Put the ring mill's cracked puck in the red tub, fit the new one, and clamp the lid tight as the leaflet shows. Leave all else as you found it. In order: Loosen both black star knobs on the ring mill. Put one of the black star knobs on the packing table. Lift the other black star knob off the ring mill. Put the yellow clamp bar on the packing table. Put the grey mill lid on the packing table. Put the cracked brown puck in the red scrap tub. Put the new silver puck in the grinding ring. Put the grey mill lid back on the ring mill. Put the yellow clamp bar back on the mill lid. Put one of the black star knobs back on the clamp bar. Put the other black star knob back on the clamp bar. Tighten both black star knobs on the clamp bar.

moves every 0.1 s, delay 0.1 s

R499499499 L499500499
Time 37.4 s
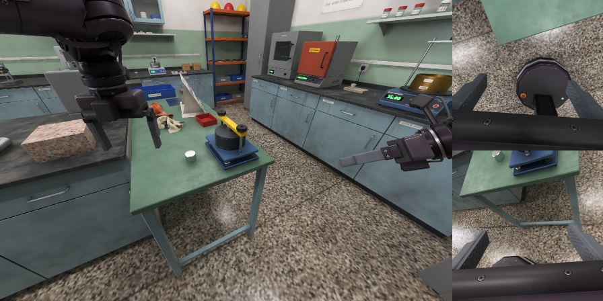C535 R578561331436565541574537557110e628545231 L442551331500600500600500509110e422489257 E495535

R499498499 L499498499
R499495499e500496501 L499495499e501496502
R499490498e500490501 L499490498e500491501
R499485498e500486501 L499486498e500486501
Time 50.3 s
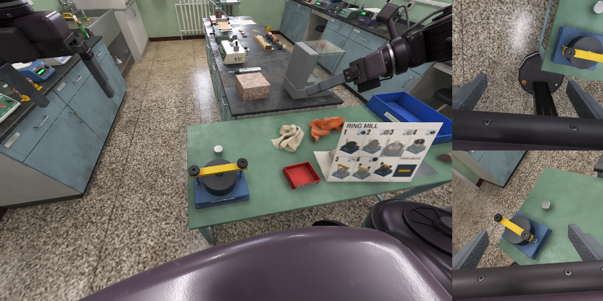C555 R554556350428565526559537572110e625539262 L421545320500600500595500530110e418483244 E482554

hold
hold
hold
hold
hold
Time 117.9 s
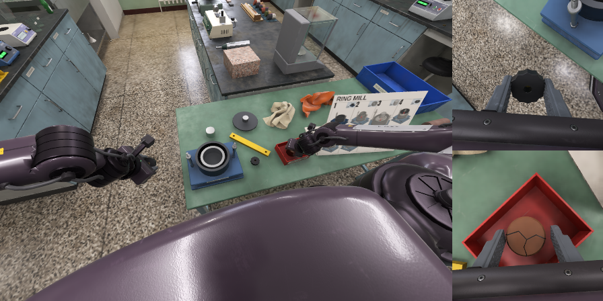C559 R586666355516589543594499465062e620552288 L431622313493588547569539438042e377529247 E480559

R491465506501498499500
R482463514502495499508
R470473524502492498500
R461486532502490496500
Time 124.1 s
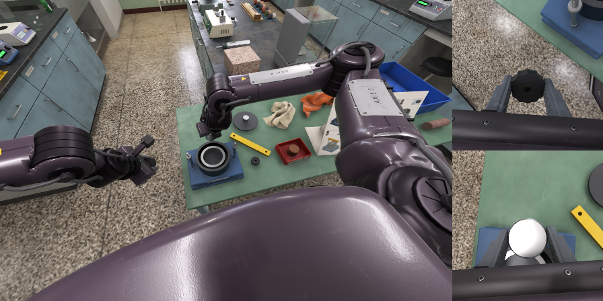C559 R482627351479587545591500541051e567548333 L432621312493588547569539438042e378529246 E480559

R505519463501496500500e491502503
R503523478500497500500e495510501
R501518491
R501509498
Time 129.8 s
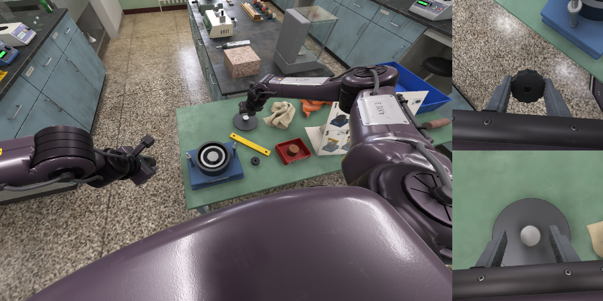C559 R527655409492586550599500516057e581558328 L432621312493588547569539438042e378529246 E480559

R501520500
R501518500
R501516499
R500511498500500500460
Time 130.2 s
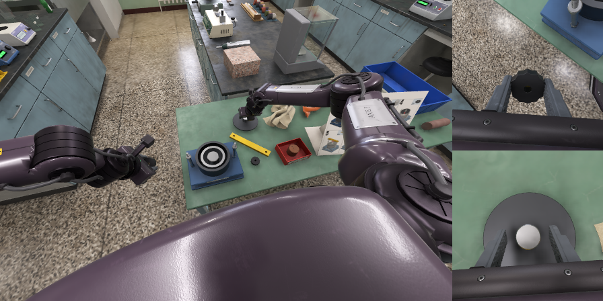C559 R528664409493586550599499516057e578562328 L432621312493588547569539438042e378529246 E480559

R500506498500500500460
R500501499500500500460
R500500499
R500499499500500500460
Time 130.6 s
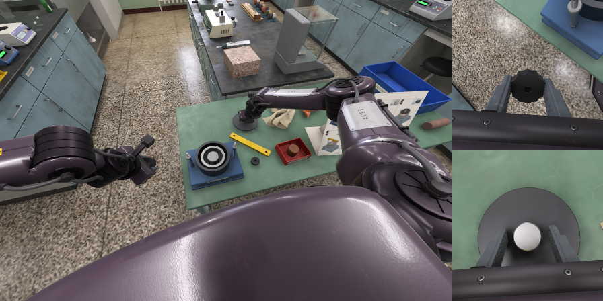C559 R528668409493586550599500516049e576564328 L432621312493588547569539438042e378529246 E480559

R500499499500500500464
hold
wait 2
R500485498e500491502
R499469497
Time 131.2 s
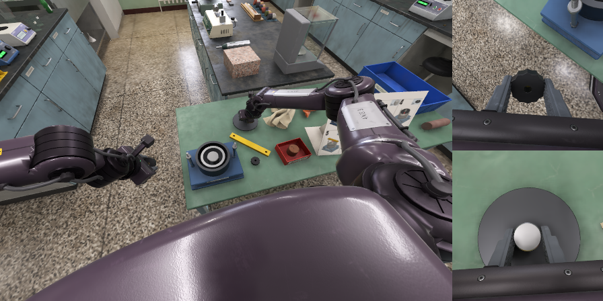C559 R528668409493586550599500516035e576565329 L432621312493588547569539438042e378529246 E480559

R493449493501499501500
R487433483503497501500
R482436472502494501500
R478445468501493501500
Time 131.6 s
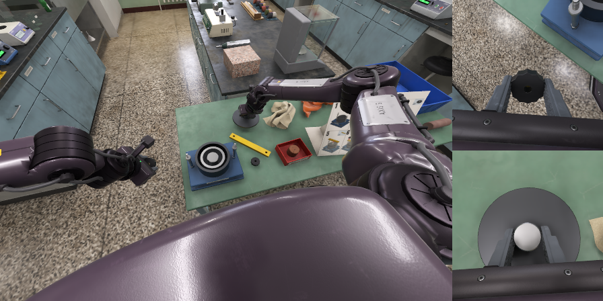C560 R526654403492587548598499518035e583556325 L432622311493588547568539438042e377529244 E480559

R474454465501492501500
R473457464501491501500
R472459461501491501500e504486497 Le501501503
R473460459502491501500e503485498
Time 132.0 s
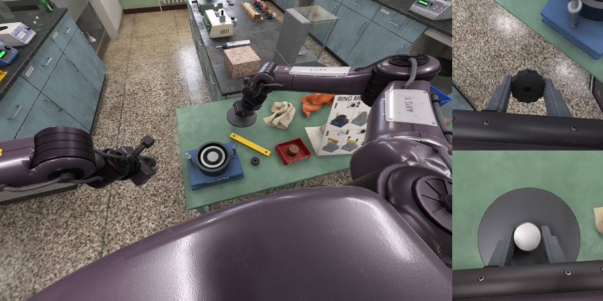C559 R517636388486588545595499530035e589549323 L432622312493588547569539438042e377529245 E480559

R472459457502490501500e500487500
R472460457502490501500e497488501
R471462457502490502500e494489503
R471464456502490502500e491488504
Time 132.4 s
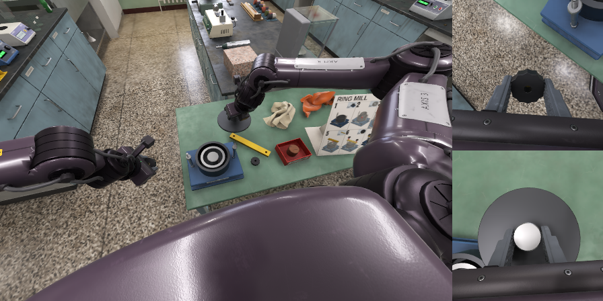C559 R506623370481588543590499543035e590543323 L432621312493588547569539438042e377529245 E480559

R471467455502490502500e486486506
R471473454502490501500e483489508
R470482452502489502500e477493510
R470495453502489502500e475497511
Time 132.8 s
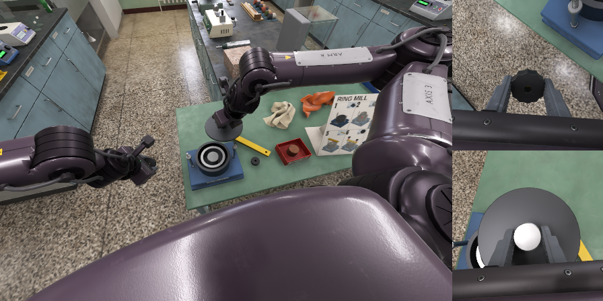C559 R495613351474588540583499556035e585539325 L432622312493588547569539438042e378529246 E480559

R477515462502492502500e476507511
R485532474502495502500e481518510
R494537486501497501500e490519506
R499531496e497516502
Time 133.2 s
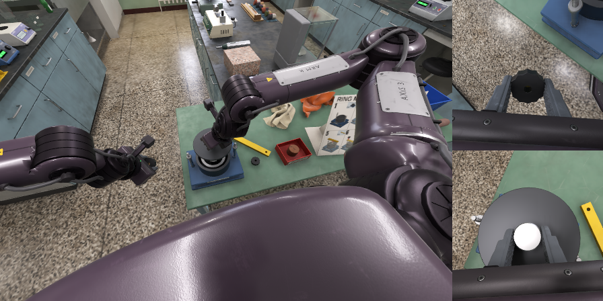C559 R485622335468587538575499566035e576543330 L432622312493588547569539438042e378529246 E480559

R501521499e500512501
R502512498e501508499
R501501498
R500496498
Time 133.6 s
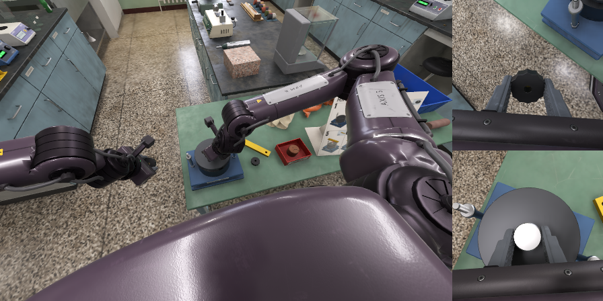C559 R484635334467587537575500566035e574549330 L432622312493588547569539438042e378529245 E480559

hold
hold
R502496499
R502499499
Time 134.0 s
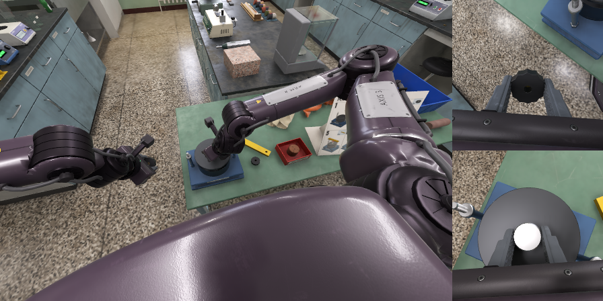C559 R484635334467587538575500566035e574549331 L432621312493588547569539438042e378529246 E480559

R502501498
R500505499500500500520
R500504499
R501499498501500501500
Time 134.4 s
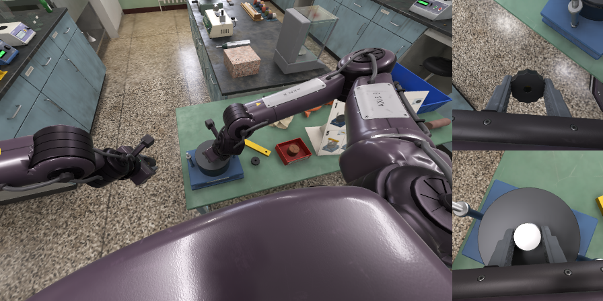C559 R484639334467587537575500566035e574551331 L432621312493588547569539438042e378529246 E480559

hold
hold
R502500498
hold
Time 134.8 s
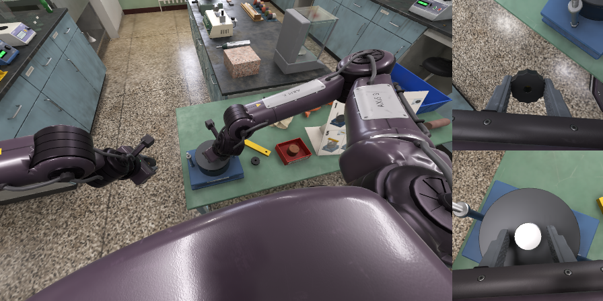C559 R484638335467586538575500566055e575551331 L432621313493588547569539438042e378529246 E480559

R501501499
hold
hold
hold
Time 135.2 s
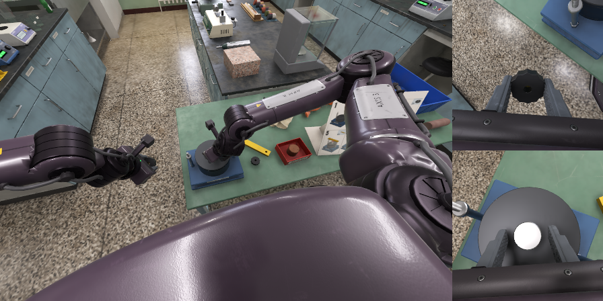C559 R484639335467586538575500566055e575551331 L432621313493588547569539438042e378529246 E480559

hold
hold
R502499499
hold
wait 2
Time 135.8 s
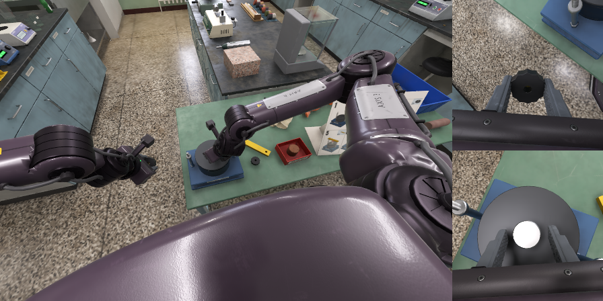C559 R484639335467586538575500566055e575551331 L432621313493588547569539438042e378529246 E480559

R500488499
R502475500
R511469507500498499500
R522470515499496499500
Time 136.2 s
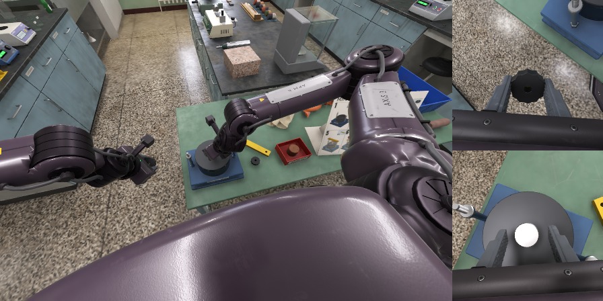C559 R485632335466586538574500567055e576549330 L432621313493588547569539438042e378529246 E480559

R533481523499494499500
R540492529499493499500e548498472
R543498531499492499500e543499470
R542500532499492499500
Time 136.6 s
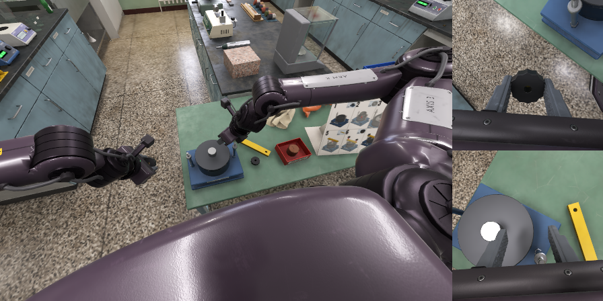C559 R500626346465588533568499573055e594546321 L432622313493588547569539438042e377530246 E480559

R541504530499492499500
R540508530499492499500
R538517528500493499500
R534526525500494500500
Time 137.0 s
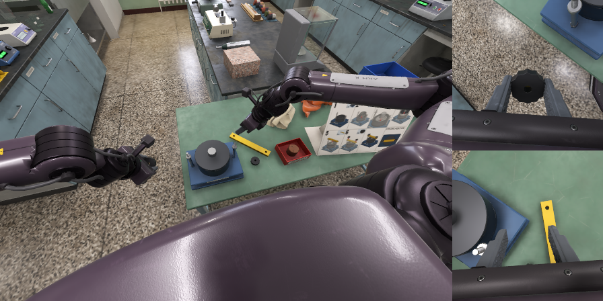C559 R518629360462589527558500581055e607547309 L432622313493588547569539438042e377530247 E480559

R527535518500495500500
R517539511500497499500
R508533505500498499500
R502522501
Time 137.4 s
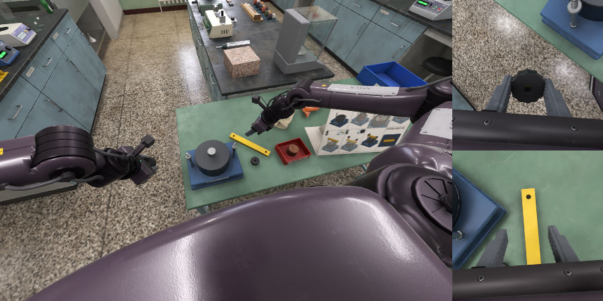C559 R528644368461589524553500585055e608551307 L431622313493588547569539438042e377530246 E480559

R500510499
hold
hold
R500499499
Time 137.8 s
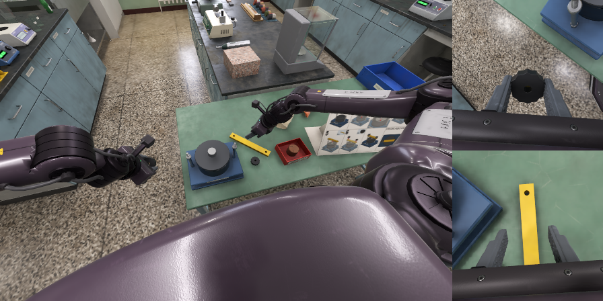C559 R528649368461589524552500585055e607552309 L432622313493588547569539438042e377530246 E480559

hold
hold
R499499499
hold
R499499499
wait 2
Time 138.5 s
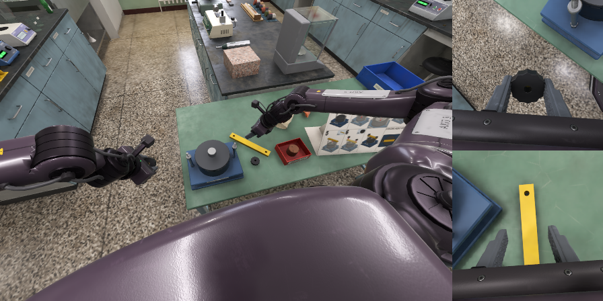C559 R528649368461589524553500585055e607552309 L432622313493588547569539438042e377530246 E480559

hold
R501510498e496499505
R502522497
R503530498
R504535497500501500500
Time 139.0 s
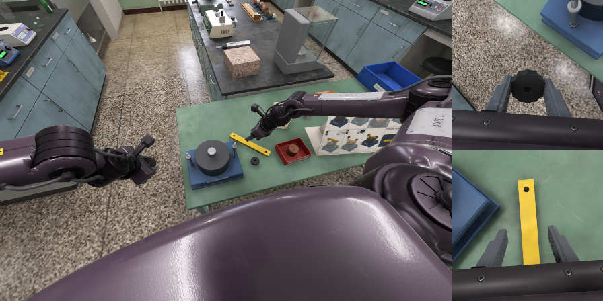C559 R529655368461589524553500585055e606553310 L432622313493588547569539438042e377530246 E480559

R504532497
R503525498
R501518498
R500514498501500501460
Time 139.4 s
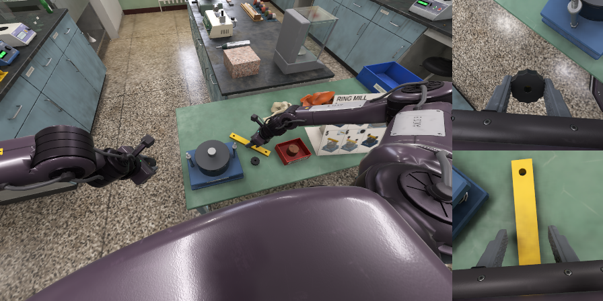C559 R530669367461589524553500585055e602557313 L432622313493588547569539438042e377530246 E480559

R500509499501500500460
R500504499500500500460
hold
R500499499500500500460
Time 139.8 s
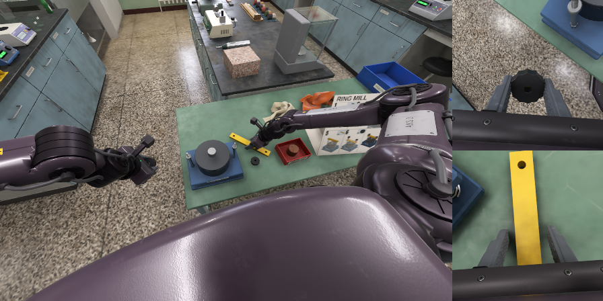C559 R530673367461589524553500585045e601559314 L432622313493588547569539438042e377529246 E480559

R500499499500500500462
R500499499
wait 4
R500485499
R499469498
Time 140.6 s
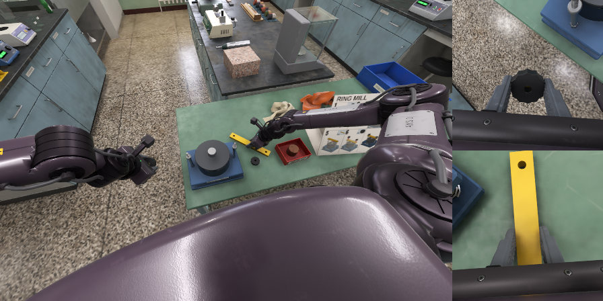C559 R530672367461589524553500585031e601559314 L432622313493588547569539438042e377529246 E480559

R495453499501499500500
R493444495501497500500
R488440492501494500500e509482492
R483444489500492500500
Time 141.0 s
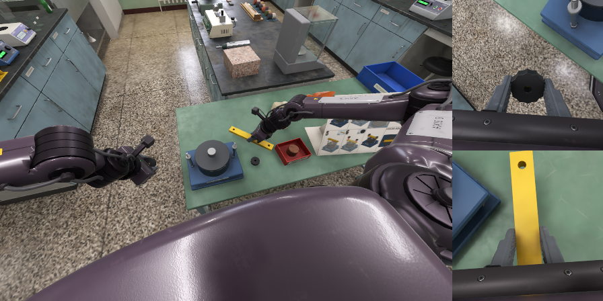C559 R529653365461589523551500586031e606554309 L432622312493588547569539438042e377529246 E480559

R477448485500490499500
R473451482500488499500
R469454479500485500500
R466457476500484500500
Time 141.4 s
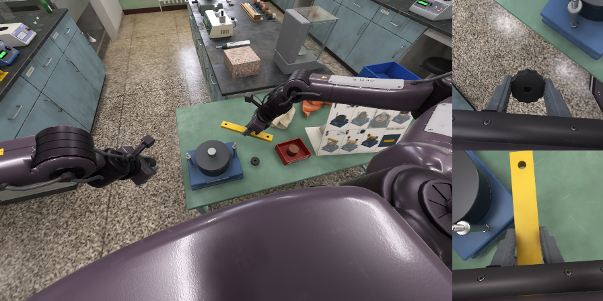C559 R519632359460590516536500593031e608548308 L432622313493588547569539438042e377530246 E480559

R464461474500483500500
R462465473500481500500e479486519
R461470472500481501500e477484519
R461474472500481502500
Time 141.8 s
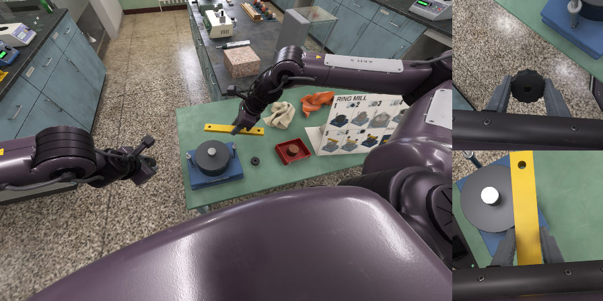C559 R504618348458591504509500600031e602543314 L432622313493588547569539438042e377530246 E480559

R463483472500482502500
R465494473500482502500
R472513478500485503500
R480528484500490503500
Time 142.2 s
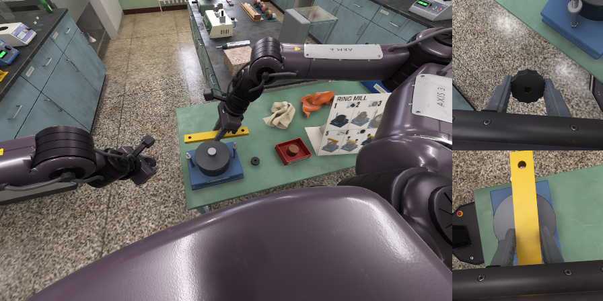C559 R488614336456589492482500598031e591539322 L432622313493588547569539438042e378530246 E480559

R491529491500495501500
R498521497
R501510499e497502502
Re500498501
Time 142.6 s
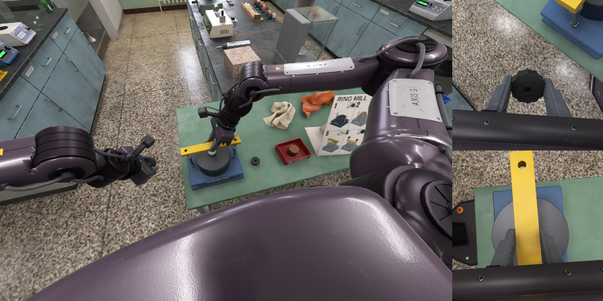C559 R484626333456589488475500597031e585544326 L432622312493588547569539438042e378529246 E480559

hold
hold
R501498500
hold
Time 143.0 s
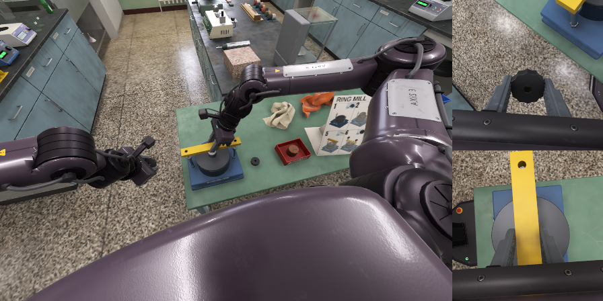C559 R484627333456589489475500597031e585544326 L432622312493588547569539438042e378530246 E480559

R501498499500500501500
R501499498
R502500498
R501501499
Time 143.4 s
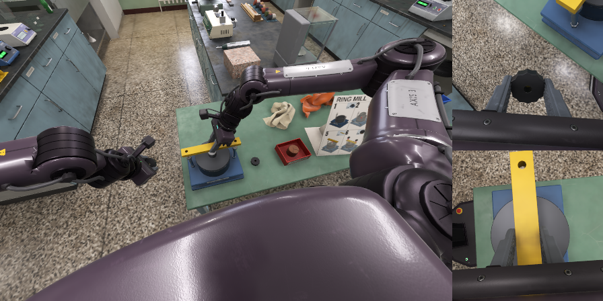C559 R484627333455589488475500597031e586544326 L432622312493588547569539438042e378530246 E480559

R501502499
R500503499
R500502499
R501500499
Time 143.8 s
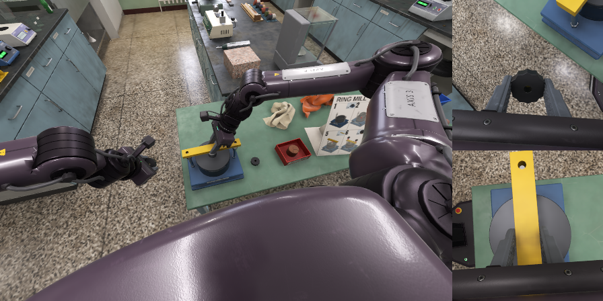C559 R484630333455589488475500597031e585545326 L432622312493588547569539438042e378530246 E480559

hold
hold
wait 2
R501501499
R501505499
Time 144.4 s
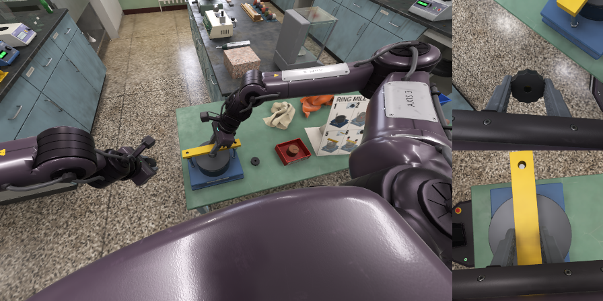C559 R484630333455589488475500597031e585546326 L432622312493588547569539438042e378530246 E480559

R501507499
R500507499500500500518
R500504499
R500501499
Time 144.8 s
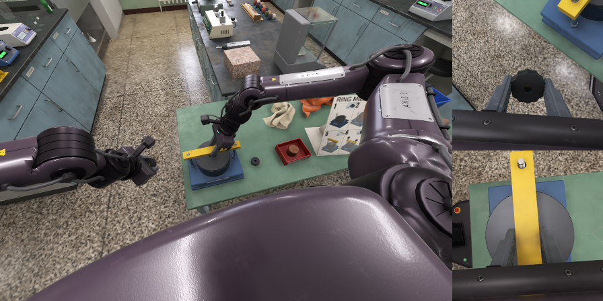C559 R484634333455589488475500597031e584547327 L432622312493588547569539438042e378530246 E480559

hold
hold
hold
hold
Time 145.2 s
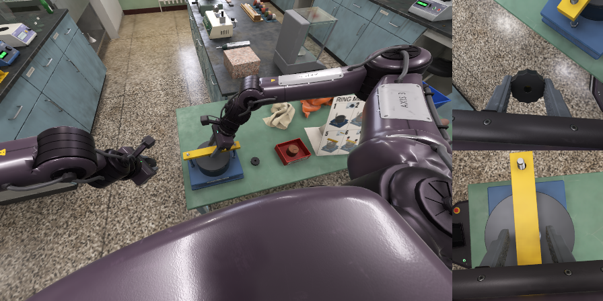C559 R484634334455589488475500597049e584547327 L432622313493588547569539438042e378530247 E480559

hold
hold
R501499498
R501497498
R502486499
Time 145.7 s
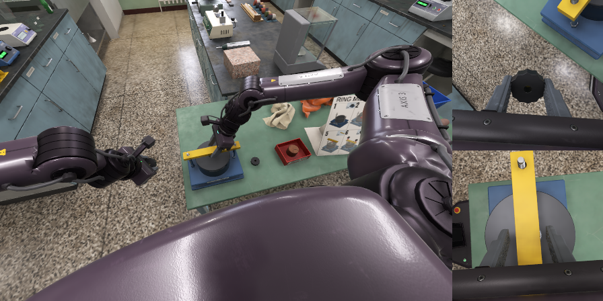C559 R484634334455589488475500597049e584547327 L432622313493588547569539438042e378530247 E480559

R505474500501499499510
R520470502504495495500
R536473503506491492500
R545481504507489490500
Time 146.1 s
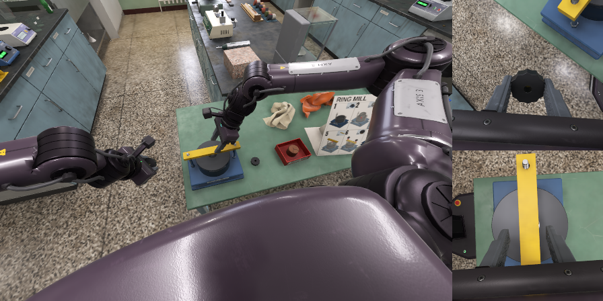C559 R490624334460591490470498595049e588543325 L432622313493588547569539438042e378530246 E480559

R549490505507488488500e513485489
R550495505507487488500
R550497506507487488500
R550507505506487487500
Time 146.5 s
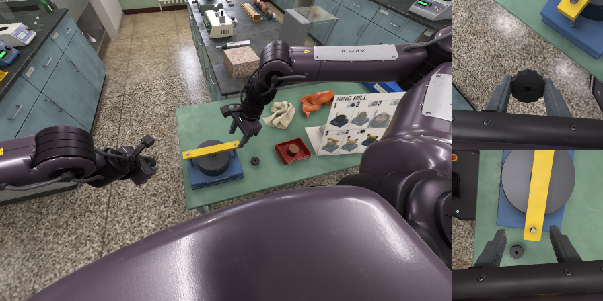C559 R511619337477597494453494588059e595537319 L432622313493588547569539438042e378530246 E480559

R547519505505488487500
R540532504504490489500
R532542503503492492500e500507501
R522548502502494494500e495510506
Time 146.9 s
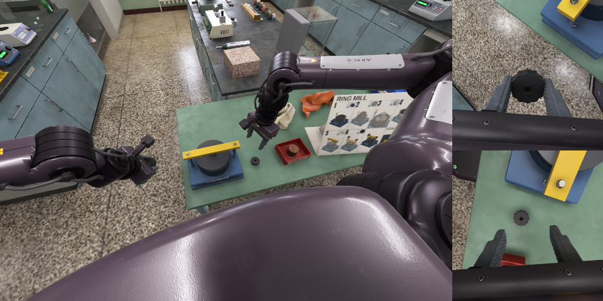C559 R530630340494600499438497578059e600539316 L432622313493588547569539438042e377530247 E480559

R514549501501496496500e490513510
R509549499500498497500
R505545500501499499500
R502535499501499500500
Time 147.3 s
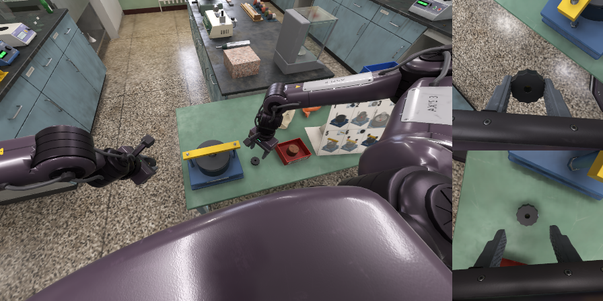C559 R536652340500600499434501575059e597544319 L432622313493588547569539438042e377530246 E480559

R501523499
R500511499
hold
R500499499
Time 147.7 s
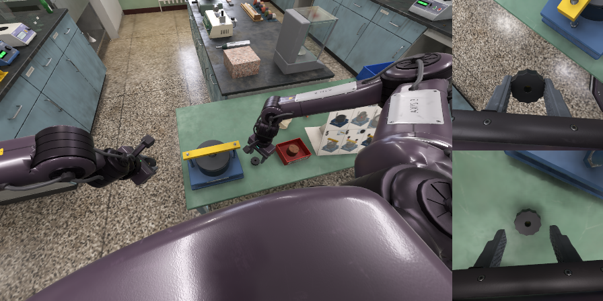C559 R536661340500600500433500574059e594548321 L432622313493588547569539438042e377530246 E480559

hold
R500501499
R500508499
R500516499
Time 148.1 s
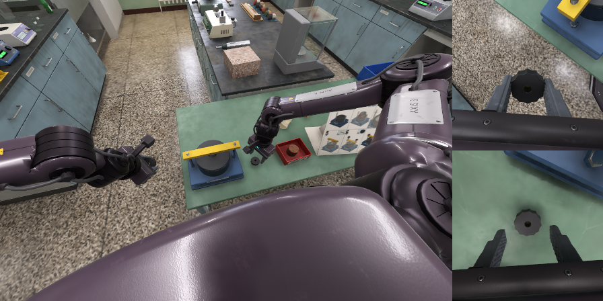C559 R536661340500600500433500574059e594548321 L432622313493588547569539438042e377530246 E480559

R500519499
R500518499
R500516499
R500512499501500500460
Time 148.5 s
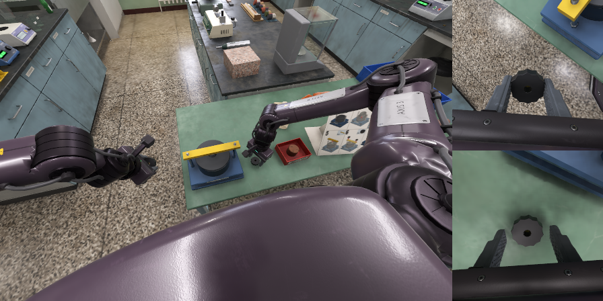C559 R536670340500600500433500574059e591552323 L432622313493588547569539438042e378530246 E480559

R500507499501500500460
R500504498500500500460
hold
hold
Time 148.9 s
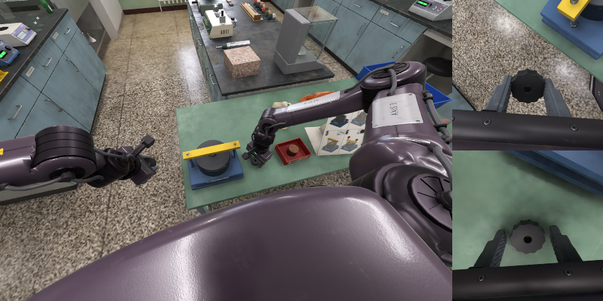C559 R536673340500600500433500574059e590554324 L432622313493588547569539438042e378530246 E480559

R500499500500500500460
R500499500500500500460
R500499499500500500490
R500499499500500500490
R500499499500500500490
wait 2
